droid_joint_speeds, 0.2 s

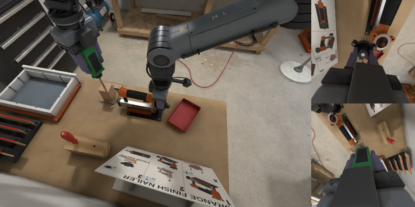R joints 118 28 -116 115 -69 18 104, 432 -127 1238, 0 0 -100, 94 -34 0, 46. L joints 85 21 -114 104 -66 -10 82, 391 83 1023, -1 0 -100, -100 0 1, 33. Torso joints 628. Base. Camera 717 141 1544, -51 -13 -85, -22 98 -2

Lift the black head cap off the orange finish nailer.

[0.00, 0.00, 0.00, 0.00, 0.00, 0.00, 0.00, 0.61, -0.28, -0.02, -0.19, -0.75, 0.38, 0.04, -0.69, 0.99, 0.001, 0.000, 0.000, 0.00]
